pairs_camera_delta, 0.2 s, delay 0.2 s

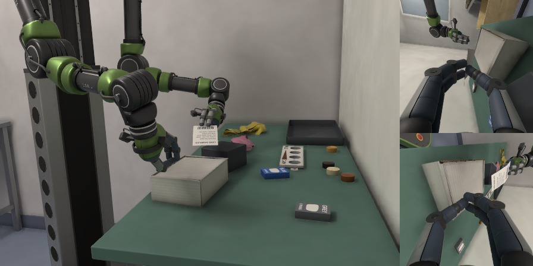R -72 64 911, 35 40 85, 20 -92 35, 0, tips 0 -5 145, 12 4 146, -12 4 146. L 19 -24 1167, -26 31 -91, 2 95 32, 0, tips 0 5 145, 12 -7 146, -12 -7 147. Base. Camera 374, -4 -98 -20

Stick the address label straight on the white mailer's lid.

R: position x=+0 y=+0 z=+0 thumb thumb_x=+0 thumb_y=+1 thumb_z=-1 index index_x=+0 index_y=-1 index_z=+0 middle middle_x=+0 middle_y=-2 middle_z=-1 | L: position x=-18 y=+20 z=-82 rotation rx=+3.6 ry=+15.1 rz=+2.1 thumb thumb_x=+0 thumb_y=-14 thumb_z=-7 index index_x=+0 index_y=+13 index_z=-7 middle middle_x=+0 middle_y=+12 middle_z=-6 | base forward=+0 left=+0 turn_left=+0.0
